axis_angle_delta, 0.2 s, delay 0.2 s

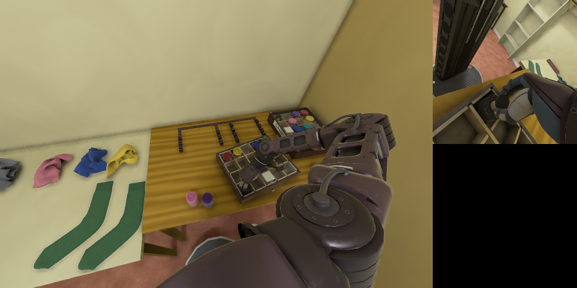R 274 -301 920, 2 1 -100, -14 99 0, 24, tips 13 22 104, 20 58 105, 6 59 105, -9 35 47, -18 35 43. Base. Camera 115 -43 1545, 54 -32 -78, -52 -85 0

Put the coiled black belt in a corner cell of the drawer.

position: -0.1 0.0 -2.9; rotation: -0.15 -0.85 -0.51 0.2; gripper: 0.9; thumb: 0.1 0.8 -0.2; index: 0.0 -0.4 -0.1; middle: 0.0 -0.5 -0.1; ring: 0.0 0.0 0.0; little: 0.0 0.0 0.0
